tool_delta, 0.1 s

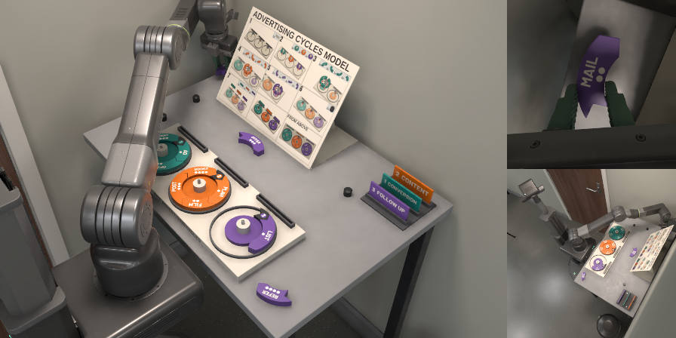R -100 993 1551, 9 98 15, 87 0 -50, 30. Base. Camera 1040, 0 68 73, 100 0 0

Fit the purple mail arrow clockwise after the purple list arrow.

R478499457502500491470 B500500500
